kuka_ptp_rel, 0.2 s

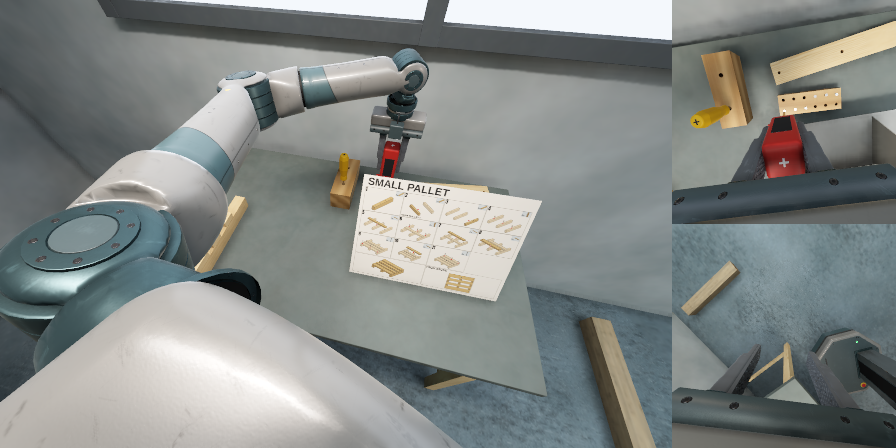R joints 110 90 -108 117 -89 91 -39, 424 -543 278, 0 0 -100, -91 41 0, 76. L joints 75 40 -75 87 78 -95 68, 674 277 211, 0 0 -100, 39 -92 0, 42. Torso joints 773. Base. Head 37 54. Camera 114 43 728, 47 36 -81, 61 -80 0

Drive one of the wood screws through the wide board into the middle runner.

L: PTP_REL {A1 -0.74, A2 -0.09, A3 -0.20, A4 -0.07, A5 -0.52, A6 0.71, A7 0.02}
L: GRIP(31.9)
